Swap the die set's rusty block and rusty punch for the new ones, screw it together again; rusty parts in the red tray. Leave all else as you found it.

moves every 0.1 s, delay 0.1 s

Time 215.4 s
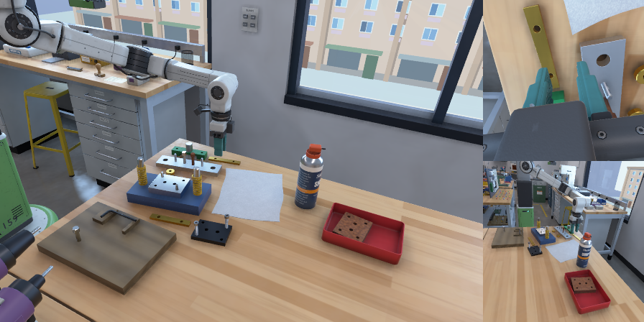C532 R487658520499600500476500403031e412587551

R504502505
hold
hold
hold
R499510499
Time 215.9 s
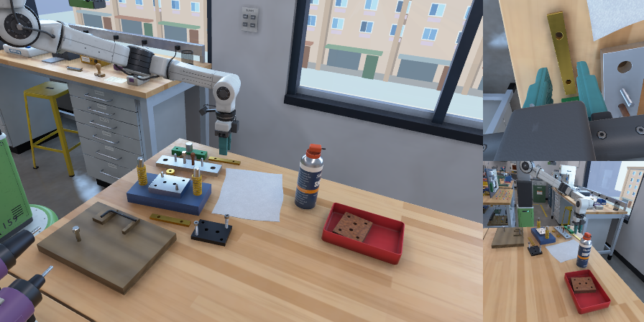C532 R490660524500600500476500403031e413587550

R500521499
R500525499
R500522500
R499513500
hold
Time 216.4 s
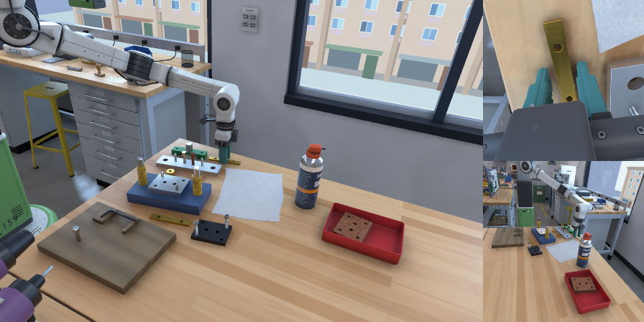C532 R490669524500600500476500403031e413591546

hold
R500500500500500500478
hold
hold
hold
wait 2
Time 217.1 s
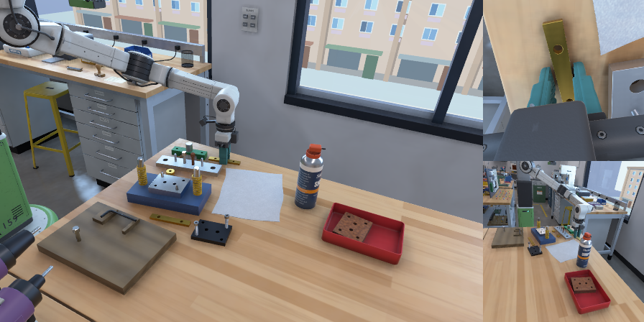C532 R490670524500600500476500403020e413591546

hold
hold
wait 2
R498489498
R496477495
R490466487e495488515
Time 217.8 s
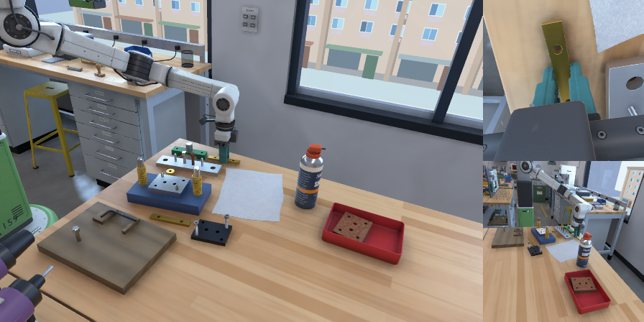C532 R490667523500600500476500403017e413591547

R483462476e494488516
R476462467e494491514
R471466460e495495509
R467478455e496501503
R464490450e498507497
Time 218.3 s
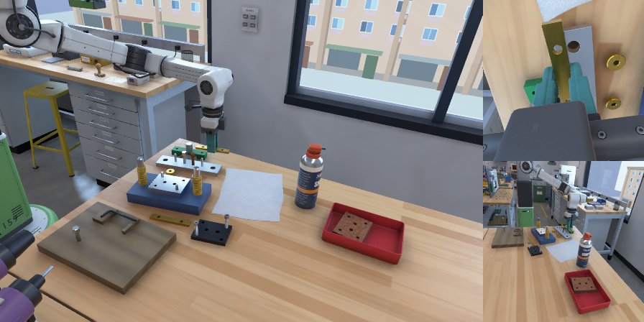C532 R478649508501600500476500403017e410587554

R463498448e500511493
R463498448e503511490
R463499449e505511486
R465500452e506511484
R472502462e505510485
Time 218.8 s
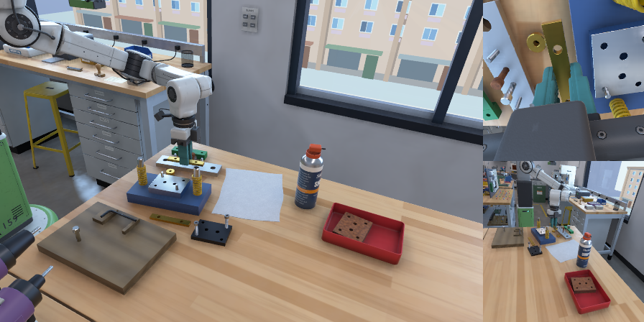C532 R459648482500600500476500403017e410591550

R481504474e504508488
R491503487
R496501495
hold
hold
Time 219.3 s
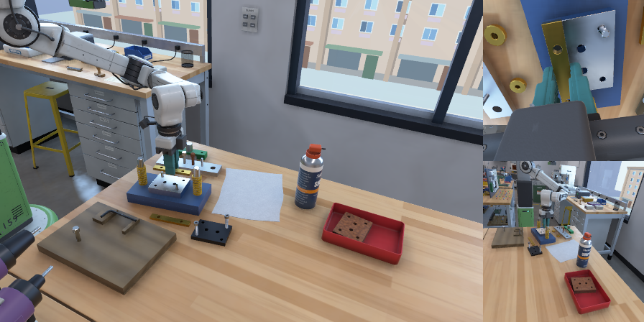C532 R452650473500600500476500403017e412595545

hold
R501500500
R501501500
R500503500
R500505500
R500505500
R500505501
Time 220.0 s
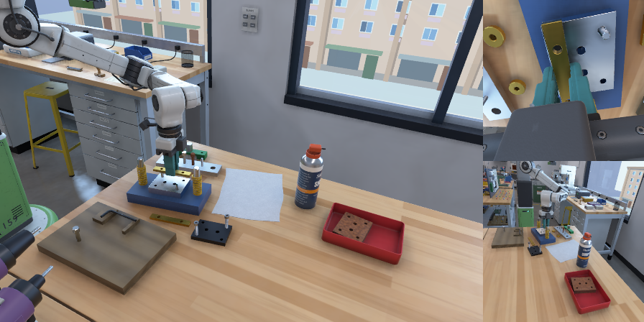C532 R452651472500600500476500403017e411595545

R500505501
R500505500
R500505500
R500505500
R500505500
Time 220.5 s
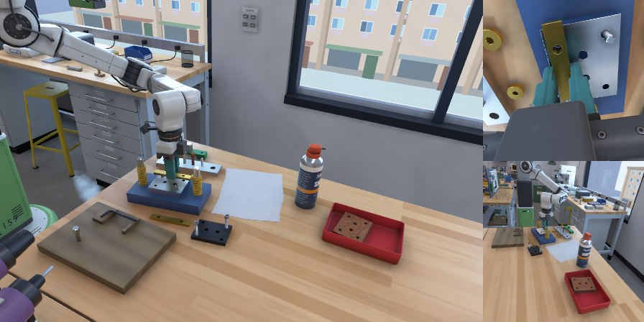C532 R452654473500600500476500403017e411597544

R499505500
hold
R500501500
hold
hold
